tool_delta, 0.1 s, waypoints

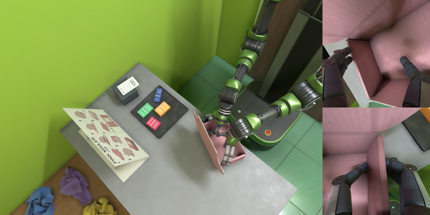R 98 1277 481, -61 79 -13, -36 -12 93, 24, tips 0 -26 145, 12 16 145, -12 15 144. L 183 1250 324, -25 83 -50, 15 54 83, 111, tips 0 65 145, 12 -63 146, -12 -63 147. Base. Camera 1304, -10 90 43, 99 12 0

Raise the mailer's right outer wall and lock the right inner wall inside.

R501502502500500500484t500514496i500495499m500496499 L496509513504498499514t500516495i500502500m500500499 B500500499
